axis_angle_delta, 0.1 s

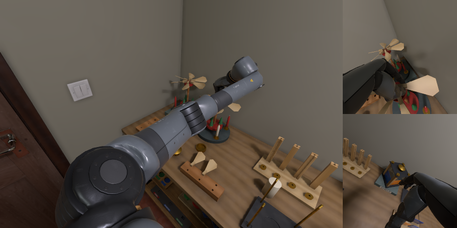R 549 -256 1149, 0 0 -100, 100 0 0, 96, tips 17 -13 122, 29 106 123, 6 107 125, -18 107 121. L 748 490 1081, 28 -1 -96, 10 -99 4, 0, tips 16 -35 124, 24 -56 125, 6 -45 64, -14 -43 57. Base. Head 54 36. Camera 102 71 1475, 48 65 -59, 81 -59 0

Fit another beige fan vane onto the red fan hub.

right position: 0.0 0.0 0.0; thumb: 0.0 0.0 0.0
left position: 0.1 -0.2 -0.3; rotation: 0.98 0.18 -0.03 0.4; thumb: 0.2 -0.4 -0.1; index: 0.0 0.5 -0.2; middle: 0.0 0.1 0.3; ring: 0.0 0.1 0.3
head: -0.1 0.0
